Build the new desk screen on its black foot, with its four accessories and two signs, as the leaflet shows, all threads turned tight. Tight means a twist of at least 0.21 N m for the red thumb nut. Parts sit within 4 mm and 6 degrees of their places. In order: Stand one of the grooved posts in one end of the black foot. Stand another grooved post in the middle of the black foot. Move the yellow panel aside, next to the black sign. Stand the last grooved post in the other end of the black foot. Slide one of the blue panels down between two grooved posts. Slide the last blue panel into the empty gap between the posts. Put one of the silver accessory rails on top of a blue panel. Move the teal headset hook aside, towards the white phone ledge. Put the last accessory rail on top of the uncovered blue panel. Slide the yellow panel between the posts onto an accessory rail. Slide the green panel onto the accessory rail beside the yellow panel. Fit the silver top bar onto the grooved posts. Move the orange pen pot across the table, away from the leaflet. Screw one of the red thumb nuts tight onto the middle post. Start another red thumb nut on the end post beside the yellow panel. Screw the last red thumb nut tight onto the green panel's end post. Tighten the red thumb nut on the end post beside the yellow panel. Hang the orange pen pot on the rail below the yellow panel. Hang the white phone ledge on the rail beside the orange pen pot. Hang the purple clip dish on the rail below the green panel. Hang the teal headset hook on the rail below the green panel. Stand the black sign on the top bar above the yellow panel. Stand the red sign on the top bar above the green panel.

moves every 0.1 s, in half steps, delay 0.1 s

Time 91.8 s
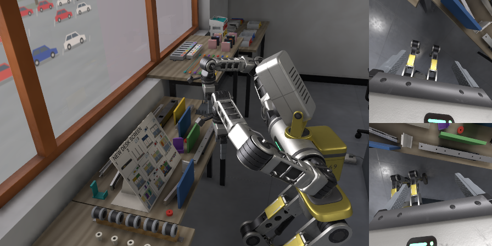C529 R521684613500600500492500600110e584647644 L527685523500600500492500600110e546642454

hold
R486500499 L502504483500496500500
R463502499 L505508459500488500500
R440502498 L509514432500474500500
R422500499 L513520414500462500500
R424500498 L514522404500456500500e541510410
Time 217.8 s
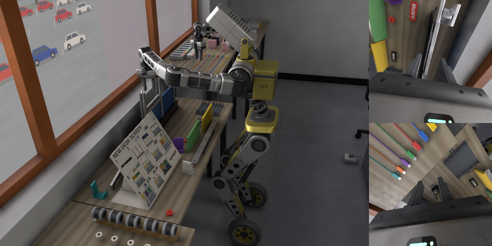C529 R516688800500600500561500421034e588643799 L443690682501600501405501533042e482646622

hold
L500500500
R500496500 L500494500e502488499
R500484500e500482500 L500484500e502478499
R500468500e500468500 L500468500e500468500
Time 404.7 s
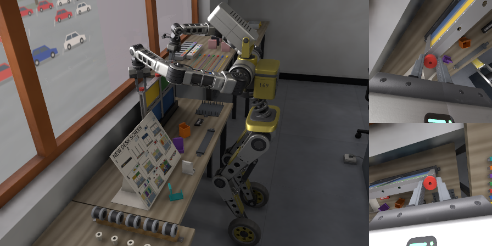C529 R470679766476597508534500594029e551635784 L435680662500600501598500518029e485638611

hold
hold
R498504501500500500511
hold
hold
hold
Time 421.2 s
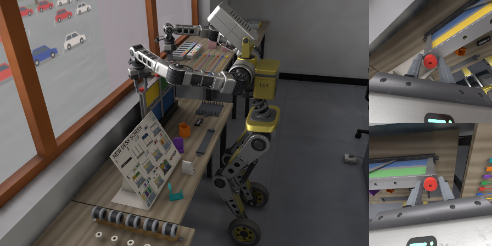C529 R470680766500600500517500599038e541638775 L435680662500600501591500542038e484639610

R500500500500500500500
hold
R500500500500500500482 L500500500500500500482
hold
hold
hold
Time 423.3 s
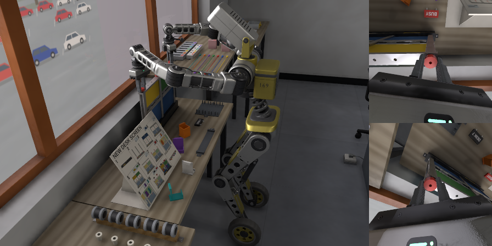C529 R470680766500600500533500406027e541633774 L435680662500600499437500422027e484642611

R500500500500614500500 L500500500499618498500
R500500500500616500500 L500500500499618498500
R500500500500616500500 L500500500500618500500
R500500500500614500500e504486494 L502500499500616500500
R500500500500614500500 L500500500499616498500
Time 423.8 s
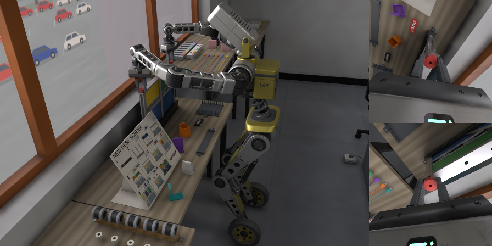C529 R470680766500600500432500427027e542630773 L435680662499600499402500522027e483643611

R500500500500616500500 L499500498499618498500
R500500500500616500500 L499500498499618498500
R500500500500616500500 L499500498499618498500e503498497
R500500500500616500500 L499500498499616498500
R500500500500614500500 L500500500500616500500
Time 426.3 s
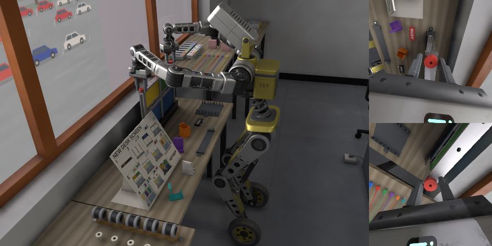C529 R470680766500600500421500438038e542630772 L435680661499600499407500538038e484642611

R500500500501384502500 L500500500500384500500
R500500500500384500500 L501500502500384500500
R500500500500386500500 L501500502500382500500
R500500500500386500500 L500500500500382500500
R500500500500384500500 L500500500500384500500
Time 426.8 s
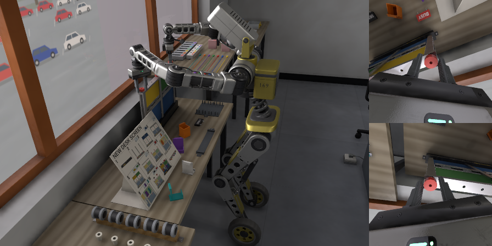C529 R470680766500600500517500402038e542632774 L435680662501600499425500434038e484641612

R500500500500384500500 L500500500501384502500
R500500500500386500500e501502502 L498500501501382502500
R500502500500386500500 L500500500500382500500
R500500500500384500500 L500500500500382500500
R500500500500384500500 L498500501500384500500
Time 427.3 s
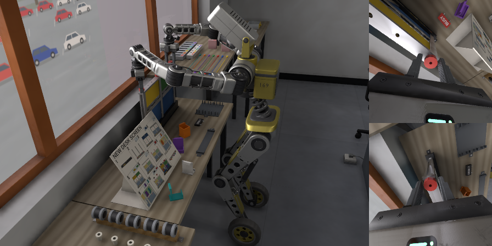C529 R470680766500600500595500469038e541634774 L435680662501600500525500403038e484641611

R500500500500384500500 L498500501500384500500
R500500500500384500500 L500500500500382500500
R500500500500386500500 L499500498500382500500e502490499
R500500500500386500500 L499500498500384500500
R500500500500384500500e497500499 L500500500500384500500
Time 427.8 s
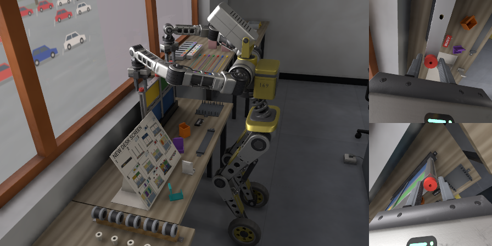C529 R470680766500600500571500570038e541637775 L435680662500600501598500479038e484639611

R500500500502392499500 L500500500500390500500
R500500500502434499500 L502500499500432500500
R500500500500476500500 L502500499500476500500
hold
hold
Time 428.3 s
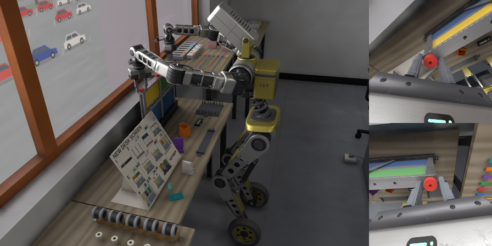C529 R470680766500600500516500599038e541637775 L435680662499600501591500541038e485638610

R500500500500502500482 L500500500500500500482
hold
hold
hold
R500500500500508500500 L500500500500508500500
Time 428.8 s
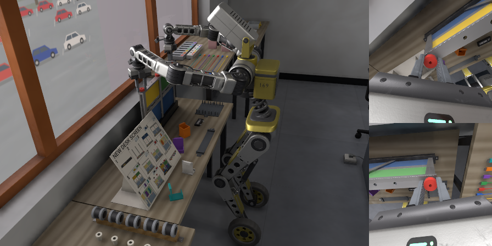C529 R470680766500600500517500599028e541637775 L435680662499600501591500541028e485638610

R500500500500548500500 L500500500500550500500
R500500500500590500490 L500500500500594500500
R500500500500610500500 L500500500500614500500
R500500500500616500500 L500500500499616498500
R500500500500616500500 L501500502499616498500
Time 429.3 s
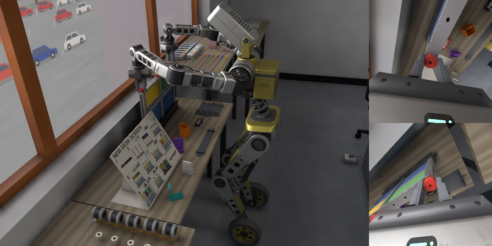C529 R470680766500600500575500567028e541636775 L435680662500600501596500474028e484639610

R500500500500616500500e501488496 L501500502500618500500
R500500500500616500500 L503500501500618500500
R500500500500616500500 L502500499500618500500
R500500500500616500500 L500500500499618498500
R500500500500616500500 L500500500499618498500
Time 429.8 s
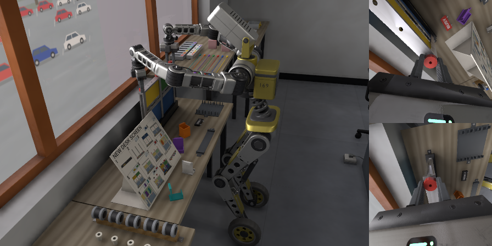C529 R470680766500600500593500464028e541634774 L435680662501600500520500402028e484641611

R500500500500614500500 L502500499500616500500
R500500500500614500500e503488497 L502500499500616500500e500496500
R500500500500616500500 L502500499500618500500
R500500500500616500500 L500500500500618500500
R500500500500616500500 L500500500500618500500
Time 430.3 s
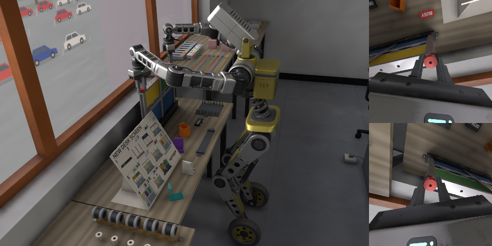C529 R470680766500600500512500401028e541632774 L435680662500600500421500438028e484641611

R500500500500616500500 L500500500500618500500
R500500500500616500500 L500500500500618500500
R500500500500616500500e502484493 L500500500500616500500
R500500500500616500500 L500500500500616500500
R500500500500614500500 L499500498500618500500
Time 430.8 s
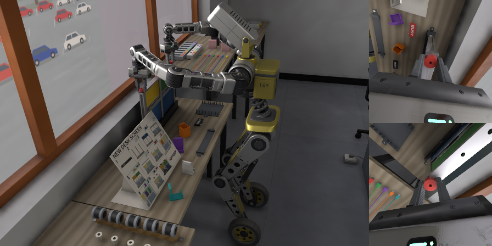C529 R470680766500600500417500444028e542630773 L435681662500600499409500542028e483642611

R500500500500614500500 L499500498500618500500
R500500500500616500500 L499500498500618500500
R500500500500616500500 L499500498500618500500
R500500500500616500500 L499500498500616500500
R500500500500616500500e500484487 L498500501500616500500
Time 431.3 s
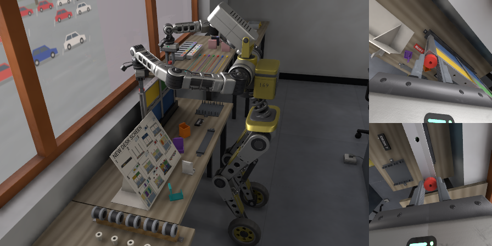C529 R470680766500600500412500547028e542627771 L435681662499600500498500600028e483644610

R500500500500608500500 L498500501500610500500
R500500500500568500500 L500500500500570500500
hold
hold
hold
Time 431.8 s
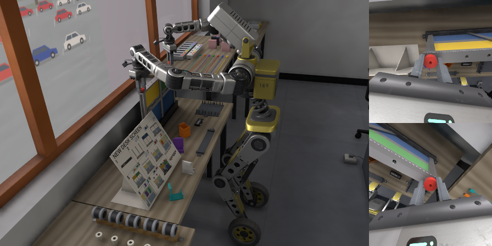C529 R470681766500600500456500590028e542624769 L435681662499600500558500582028e483644611

R500500500500500500510 L500500500500500500510
L500500500500500500509
hold
L500500500
R500500500500474500500 L500500500500476500500
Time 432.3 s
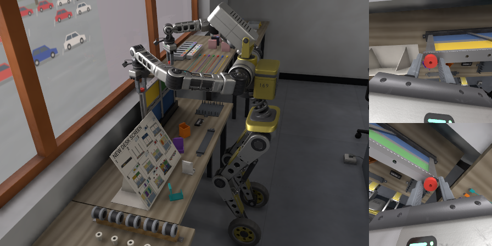C529 R470681766500600500456500590038e542624769 L435681661499600500558500582037e483644611

R500500500500428500500 L500500500500432500500e502492499
R500500500500396500500 L500500500500400500500
R500500500500386500500 L500500500500390500500
R500500500500384500500 L500500500500390500500
R500502500500384500500 L500500500500390500500
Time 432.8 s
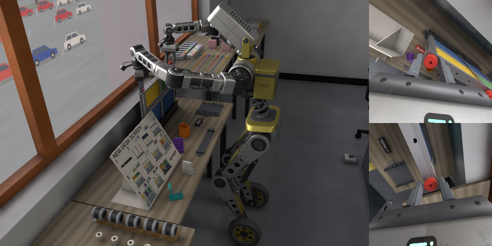C529 R470680766500600500405500532038e542627771 L435681661499600500486500599037e483643611

R500500500500384500500 L502500499500390500500
R500500500500384500500 L502500499500390500500
R500500500501384502500e499504504 L500500500500390500500
R500500500501386502500 L501500502500390500500
R500500500500386500500 L501500502501390502500
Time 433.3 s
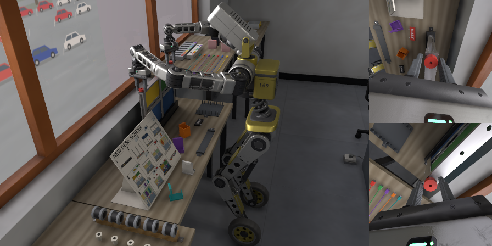C529 R470681766500600500428500431038e542630773 L435681661500600499408501538037e483643611

R500500500500384500500 L500500500501390502500
R500500500500384500500 L500500500500390500500
R500500500500384500500 L500500500500390500500e501490502
R500500500500384500500 L500500500500390500500
R500500500500384500500 L500500500500390500500
